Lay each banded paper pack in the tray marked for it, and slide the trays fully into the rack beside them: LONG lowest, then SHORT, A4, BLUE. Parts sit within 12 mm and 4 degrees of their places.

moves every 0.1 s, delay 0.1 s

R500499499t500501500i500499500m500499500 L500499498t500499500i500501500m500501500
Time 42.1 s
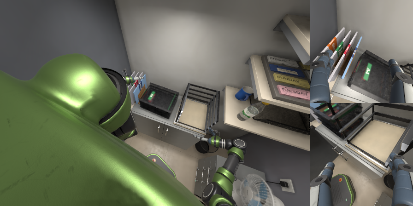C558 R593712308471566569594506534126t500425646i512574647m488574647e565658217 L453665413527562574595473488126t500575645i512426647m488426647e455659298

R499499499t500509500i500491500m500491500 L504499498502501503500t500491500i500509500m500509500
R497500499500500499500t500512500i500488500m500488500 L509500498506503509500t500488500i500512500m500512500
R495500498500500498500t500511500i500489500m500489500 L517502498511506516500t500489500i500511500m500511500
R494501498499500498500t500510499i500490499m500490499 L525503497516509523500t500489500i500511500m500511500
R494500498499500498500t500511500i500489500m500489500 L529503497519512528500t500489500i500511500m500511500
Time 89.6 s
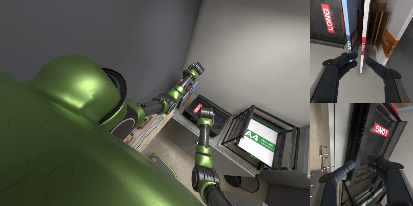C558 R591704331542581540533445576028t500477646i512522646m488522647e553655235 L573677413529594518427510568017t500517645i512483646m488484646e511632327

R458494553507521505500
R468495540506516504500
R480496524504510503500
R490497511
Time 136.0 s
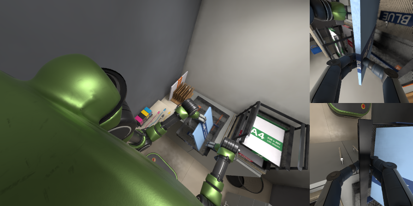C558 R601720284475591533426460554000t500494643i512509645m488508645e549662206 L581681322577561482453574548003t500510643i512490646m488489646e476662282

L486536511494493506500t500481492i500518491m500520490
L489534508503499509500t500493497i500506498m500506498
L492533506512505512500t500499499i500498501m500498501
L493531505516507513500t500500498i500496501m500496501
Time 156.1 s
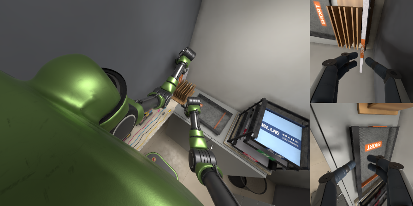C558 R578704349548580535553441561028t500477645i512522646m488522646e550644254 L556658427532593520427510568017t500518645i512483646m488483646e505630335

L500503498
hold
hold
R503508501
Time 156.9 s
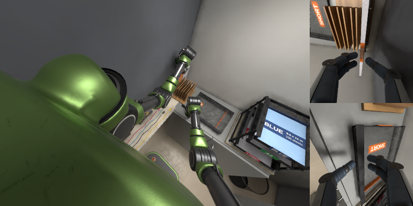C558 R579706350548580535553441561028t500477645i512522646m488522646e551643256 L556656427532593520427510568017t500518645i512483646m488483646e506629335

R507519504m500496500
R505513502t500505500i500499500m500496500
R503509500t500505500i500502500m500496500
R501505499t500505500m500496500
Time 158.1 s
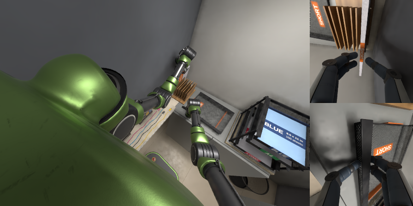C558 R582715352548581535553442561004t500492643i512515645m488511646e552639260 L556656427532593520427510568017t500518645i512483646m488483646e505629335

R494497469500490500500t500521487m500476488
R490498449500483499500t500521488i500485494
R488498435500477499500
R487498430499472500500
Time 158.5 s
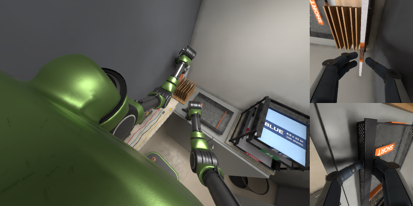C558 R580714345544581538548443566000t500495642i512512643m488511645e551646250 L556656427532593520427510568017t500518645i512483646m488483646e505629334

R488497433498469501500
R491497440497468501500
R494498446496468501500
R497499451496468501500
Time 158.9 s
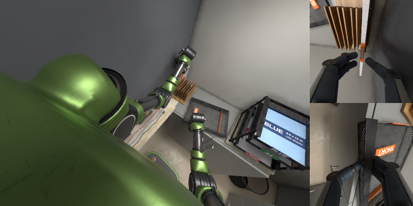C558 R576714326529583548526445579000t500495642i512512644m488510645e549658227 L556656427532593520427510568017t500518645i512483646m488483646e505629335

R500499455496467500500
R503499457495467500500t500521488i500484492m500479489
R506498458495467499500
R510499459495467499500
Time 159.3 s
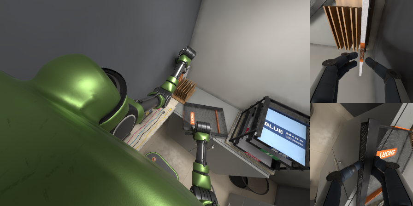C558 R575714310508586551493450586000t500495642i512513644m488509645e547662212 L556656427532593520427510568017t500518645i512483646m488483646e505629335

R514499460495467499500
R517499462495467498500
R520498464495467498500
R523499464496467497500
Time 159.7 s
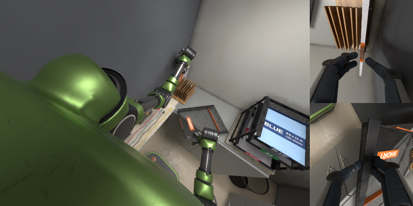C558 R579714298492589546463455581000t500495642i512513644m488508645e546662205 L556656427532593520427510568017t500518645i512483646m488483646e505629335

R526499465496467497500t500520489i500482492
R530499465497467497500
R533499466498467498500
R535499469499471499500
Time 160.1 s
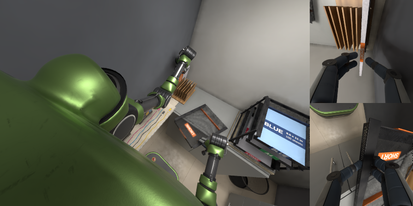C558 R587714287479591537436459565000t500495642i512513644m488508644e546663202 L556656427532593520427510568017t500518645i512483646m488483646e505629335

R533499473500478499500i500482490m500482490
R523499481500491499500
R512499488500502499500
R504499494500506500500
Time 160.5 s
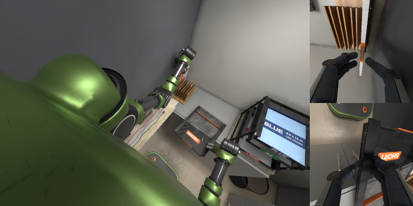C558 R596714280473591532423460550000t500495642i512512644m488508644e546663202 L556656427532593520427510568017t500518645i512483646m488483646e505629335

hold
hold
hold
hold
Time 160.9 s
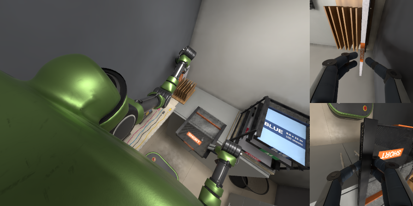C558 R597714279474591533426460554000t500495642i512512643m488508645e546663201 L556656427532593521427510568017t500518645i512483646m488483646e505629335

hold
hold
R498499500
hold
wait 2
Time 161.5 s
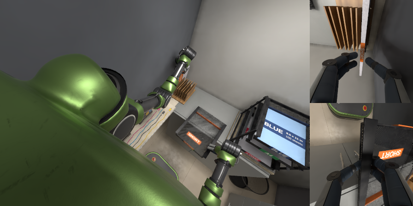C558 R597714279474591533426460554000t500495642i512512643m488508645e546663201 L556656427532593521427510568017t500518645i512483646m488483646e505629335

hold
L499505499
L499512499
L499518499
L499520499t500496500i500503500m500503500
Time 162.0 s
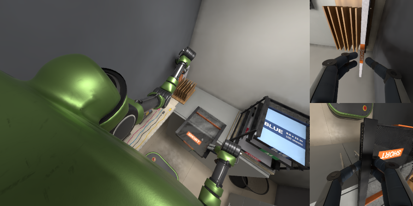C558 R597714279474591533426460554000t500495642i512512643m488508645e546663201 L556658427532593520427510568017t500518645i512483646m488483646e505629335

Rt500519490i500482491m500481490 L499519499t500495500i500504500m500504500
L499517499m500504500
L499512499t500495500i500504500m500504500
Lt500495500i500504500m500504500
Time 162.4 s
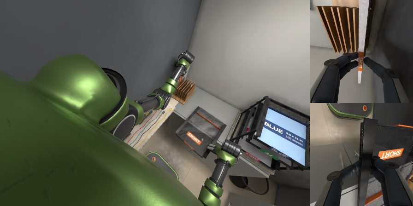C558 R597714279474591533426460554000t500495643i512511643m488508645e546663201 L556664427532593520427510568010t500513645i512487646m488487646e504631334

Lt500498500i500504500m500504500
L500499499t500495498i500504499m500504499
Lt500484491i500513494m500513494
Lt500474483i500520489m500521489
Lt500472482i500522488m500523488
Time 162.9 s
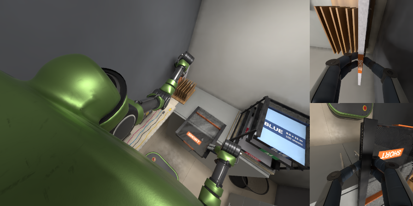C558 R597714279474591533426460554000t500495643i512511643m488508645e546663201 L556666428531593520427510568005t500510645i512489646m488489646e504631334

L499497499i500522488
L499494499t500474484i500522489
L499488499
L499476499
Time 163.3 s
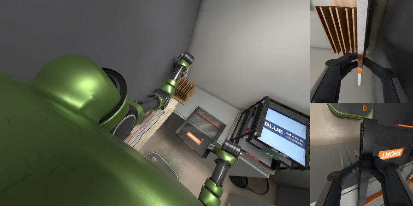C558 R597714279474591533426460554000t500495643i512511643m488508645e546663201 L556666427531593520427510568004t500509644i512489646m488489646e504631334

L499462499
Ri500482490 L499444498
L499428498
L499416496500499499500
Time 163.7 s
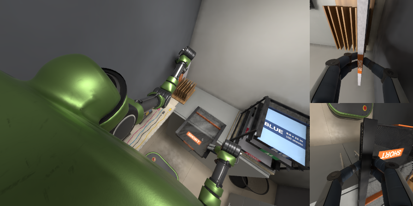C558 R597714279474591533426460554000t500495643i512511643m488508645e546663201 L556654427532593520427510568004t500509644i512489646m488489646e505629335

L498413492499498496500
L500426484494498488500
L503447475489498481500
L508477464485500475500
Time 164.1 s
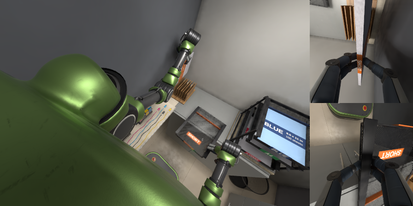C558 R597714279474591533426460554000t500495643i512511643m488508645e546663201 L556628424540590517427520566003t500509644i512489646m488489646e507621341

L513501454483503474500
L518520442484504476500
L523530432485505479500t500475485i500523488m500524487
L525536424488505483500
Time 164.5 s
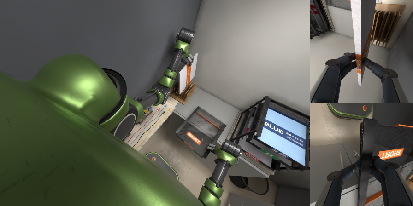C558 R597714279474591533426460554000t500495643i512511643m488508645e546663201 L561629411560580504436545562003t500509643i512488646m488488646e504626339

L526537420490505487500
Rt500518490i500481489 L525536418492505489500
L522534418493505491500
L519531416494504492500
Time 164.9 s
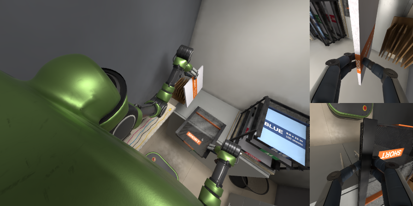C558 R597714279474591533426460554000t500495643i512511643m488508645e546663201 L570642384571570492447561560003t500509643i512488646m488488647e498644322

L515527414494504493500t500476487
L511522412495503493500
L507517411496503494500
L502513410497502494500
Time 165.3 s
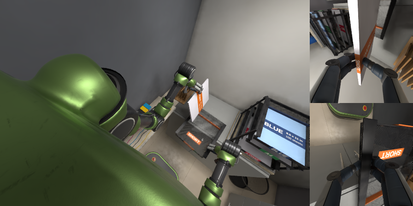C558 R597714279474591533426460554000t500495643i512511643m488508645e546663201 L574650361575565486453566558003t500509643i512488646m488488647e494652309

L498510410497502495500
L496510412497502495500
L495511418
L495514434498501496500i500524487m500526485
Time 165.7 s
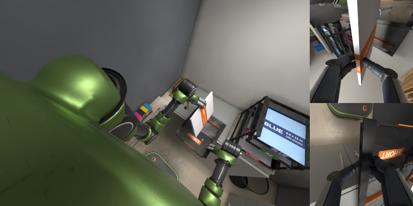C558 R597714279474591533426460554000t500495643i512511643m488508645e546663201 L574654330578560483458570557003t500509643i512488646m488488647e483660289

L495516452
L496513472
hold
hold
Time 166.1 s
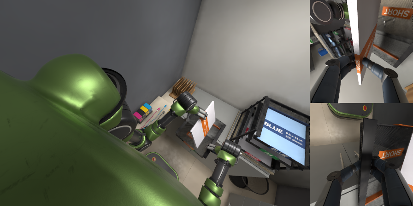C558 R597714279474591533426460554000t500495643i512511643m488508645e546663202 L574658319579559483459571557003t500509643i512488646m488488647e476662283

L499499498499501499500
Lt500477488
hold
hold
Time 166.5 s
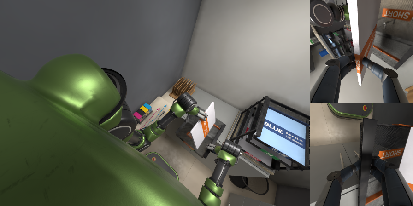C558 R597714279474591533426460554000t500495643i512511643m488508645e546663202 L573659318579559482460572557004t500509643i512489646m488488647e475662282

L505506500499501499500
L511513501499502499500
L512519500
L509520498500502500500
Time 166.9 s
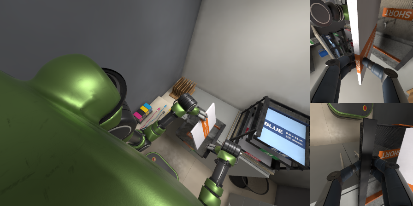C558 R597714279474591533426460554000t500495643i512511643m488508645e546663202 L576661318579558480461572557004t500509643i512489646m488488647e475662282

L505520497
L502517495
L499513493
L497509492499500499500
